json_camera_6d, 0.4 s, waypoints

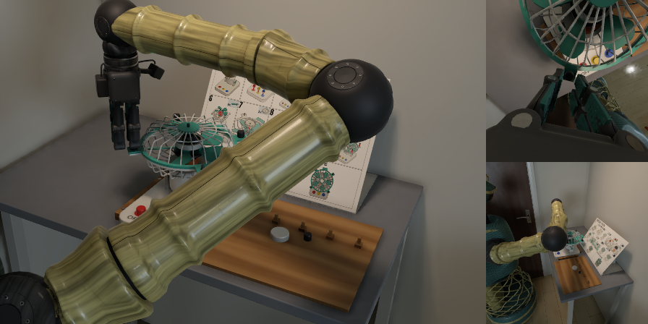R -234 -51 1190, -4 87 48, 31 47 -83, 23. Camera 1543, 4 -87 -49
{"arm": {"position": [-0.234, -0.051, 1.190], "rotation": [0.951, -0.114, 0.287, 0.306, 0.473, -0.826], "gripper": 0.023}}

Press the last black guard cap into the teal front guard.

{"arm": {"position": [-0.212, -0.085, 1.164], "rotation": [0.952, -0.114, 0.284, 0.304, 0.472, -0.828], "gripper": 0.040}}
